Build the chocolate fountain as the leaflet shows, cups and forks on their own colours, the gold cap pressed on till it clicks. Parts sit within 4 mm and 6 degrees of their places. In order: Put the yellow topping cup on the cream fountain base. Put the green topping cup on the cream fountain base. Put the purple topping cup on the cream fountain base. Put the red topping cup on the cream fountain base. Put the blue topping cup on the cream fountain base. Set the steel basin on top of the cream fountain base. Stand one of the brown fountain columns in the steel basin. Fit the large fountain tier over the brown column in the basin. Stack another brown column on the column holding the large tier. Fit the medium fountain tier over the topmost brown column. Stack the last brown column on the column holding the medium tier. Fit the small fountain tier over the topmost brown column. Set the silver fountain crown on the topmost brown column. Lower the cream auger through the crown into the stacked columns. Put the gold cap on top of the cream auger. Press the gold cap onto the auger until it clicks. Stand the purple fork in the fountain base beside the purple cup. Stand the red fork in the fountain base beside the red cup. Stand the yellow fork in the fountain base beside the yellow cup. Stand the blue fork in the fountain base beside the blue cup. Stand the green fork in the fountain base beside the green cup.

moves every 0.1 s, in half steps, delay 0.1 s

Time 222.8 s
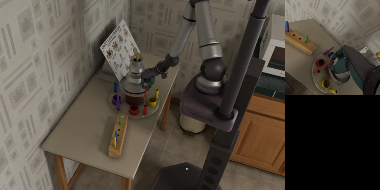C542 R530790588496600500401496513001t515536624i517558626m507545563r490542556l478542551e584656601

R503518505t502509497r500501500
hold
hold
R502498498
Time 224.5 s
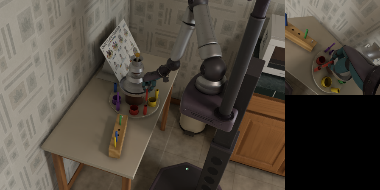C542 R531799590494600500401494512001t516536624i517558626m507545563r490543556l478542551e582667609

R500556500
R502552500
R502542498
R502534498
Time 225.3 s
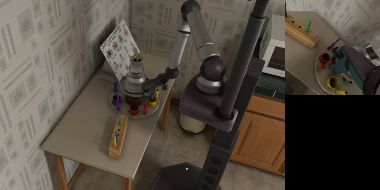C542 R531813590494600500401494512001t516536624i517558626m507545563r490543556l478542551e577680614

Rt500499500i500501500
Rt500497500i500503500
Rt500495500i500505500
Rt500492500i500508500m500498503r500498504l500498504
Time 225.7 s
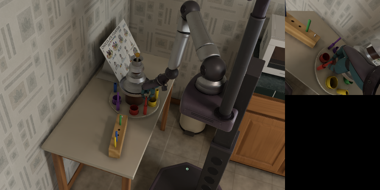C542 R531813591494600500401494512004t516534624i516560625m507545563r490543556l478542551e577681614

Rt499494500i499506500m500499503r500499504l500499503
Ri499503500m500499508r500498507l501498506
Rm500501507r500500504l500499503
Rm500500505r500500504l500500503
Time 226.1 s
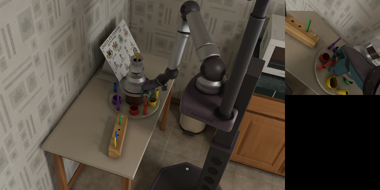C542 R531813591494600500401494512013t515527624i515567625m507543568r490541562l479540555e577681614

Rr500500502l500500502
Rm500500502r500500502
hold
Rm499500502r500499501l500500501
Rr500499501
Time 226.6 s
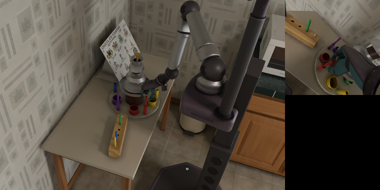C542 R531813591494600500401494512013t515527624i515567625m507544573r490541565l478540558e577681614

R502496498m500500501
R502480498m500500501
R501458496l501499501
R497430491e519432471
R491414478t500497500i500502500e515416458
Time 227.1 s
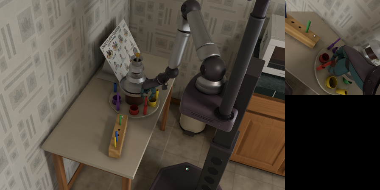C542 R531809590494600500401494512013t515527624i515567625m506544574r490540566l479539559e579674612

R478424450
R461446418
R447474396500500498500
R440490388
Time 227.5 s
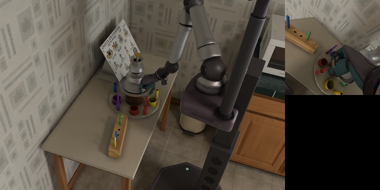C542 R528798583494600500401494512017t515524624i515569625m506544574r490540566l479539560e576665606

R440500384
R442502385500500498500
R444502385
R442502385500500498500
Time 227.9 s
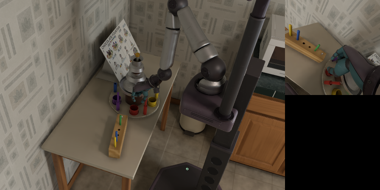C542 R517797564495600500401495512017t515524624i515569626m506544574r490540566l479539560e555665593

R442502385500500498500e414508408
R442502385500500498500e425508406
R442500387500500498500e435506404
R442500385500500498500e442506401
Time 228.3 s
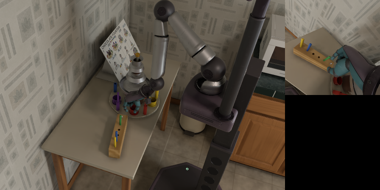C542 R505798542497600501401497512017t515524624i515569626m506544574r490540566l479539560e536666573

R442500385500500498500e450506400
R442502387498500498500e457510404
R447508394498500498500e462516410
R453514405e464524423
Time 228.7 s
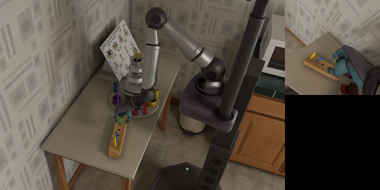C542 R496798524498600501401498512017t515524624i515569626m506544574r490540566l479539560e530667560

R467528434500500498500e466536448
R482538462
R494532487
hold
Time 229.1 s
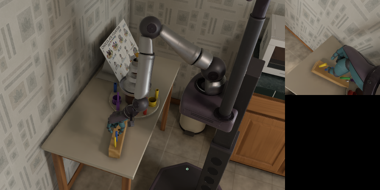C542 R489804511500600501401500512017t515524624i515569626m506544574r490540566l479539560e523674549

hold
hold
R502518502
R502538502
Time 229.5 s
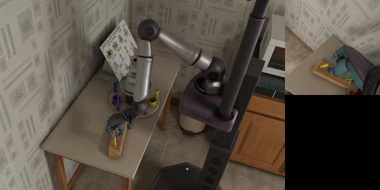C542 R489805510500600501401500512017t515524624i515569626m506544574r490540566l479539560e523675549

R501552504
R503550505
R504536503
R504520503
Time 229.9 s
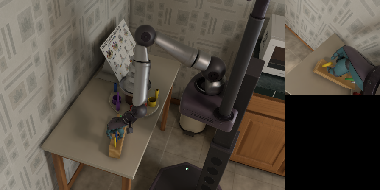C542 R489813511500600500401500512017t515524624i515569626m506544574r490540566l479539560e520682549

R502506500
hold
hold
Rt500505500i500495500
hold
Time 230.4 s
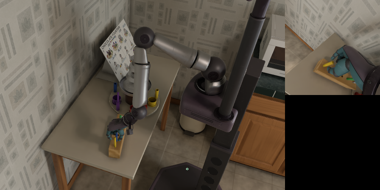C542 R489815511500600501401500512017t515524624i515569626m506544574r490540566l479539560e519684549

Rt500505500i500495500
Rt500504500i500494500
Rt500504500i500494500
Ri500494500
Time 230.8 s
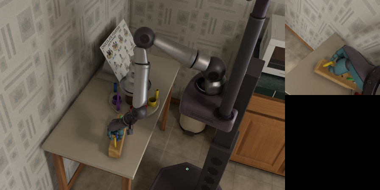C542 R489815511500600500401500512007t515530624i515562626m506544574r490540566l479539560e519684549

Rt500504500i501494500
Rt500504500i501494500
Rt500500499i500497499
Rt501504499i501494498m500500499l500500499
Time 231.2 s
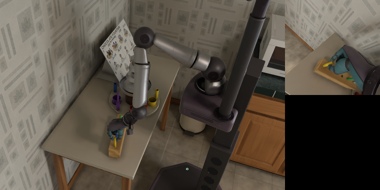C542 R489815511500600500401500512002t515532625i516556626m506544574r490540566l479539560e519684549

Rt501509497i502491496m500500497r500500497l500500497
Rt501511497i502491496l501500497
Rt501511497i501490497m500500497r500500497
Ri501491497m500500497r500500497l501501497
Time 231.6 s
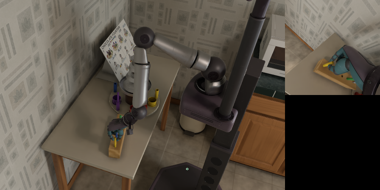C542 R489815511500600501401500512001t515533624i517555625m506544572r490540563l479539557e519684549

Ri501490497m500500497
Rm500500497r500500497
Rm500500497r500500497l500500498
hold
R502488500m500500497r500501497l500500498
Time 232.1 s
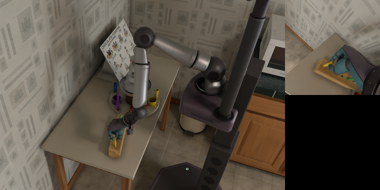C542 R489815511500600501401500512001t515533624i516556626m506544567r491540559l479540554e519684549

R502468500
R502444500m500500497l500501499
R504426503
R504416503m500501498r499501499l500501499e538422504
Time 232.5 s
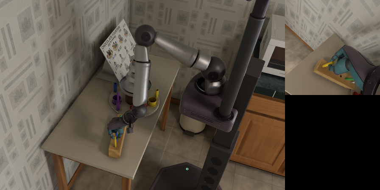C542 R489811511500600500401500512001t515533624i516556626m506544565r491541557l479540552e521680549

R504412501
R516422515500502500500
R538440539500506500500r500502499l500501500
R561464569500510500500
